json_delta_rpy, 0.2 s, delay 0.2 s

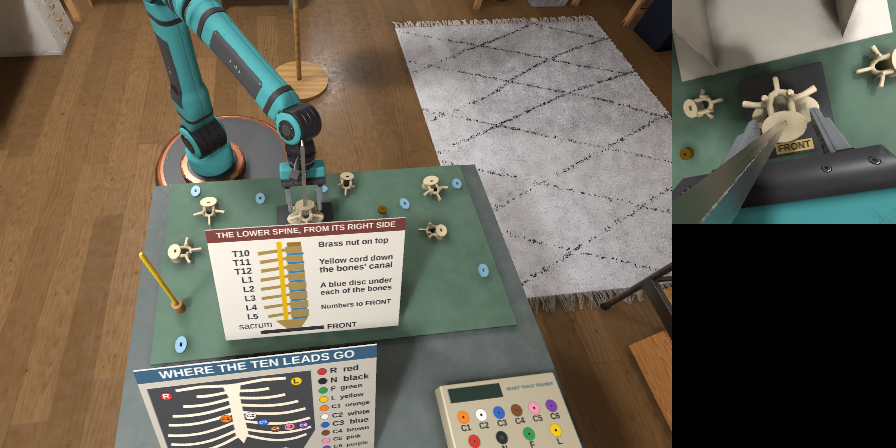R 210 621 108, 29 29 -91, 69 -72 -1, 65. Base. Camera 672 1024 989, -45 -29 -84, -60 80 4

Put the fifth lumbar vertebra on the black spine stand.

{"arm": {"position": {"x": -7.6, "y": -8.2, "z": 5.6}}}
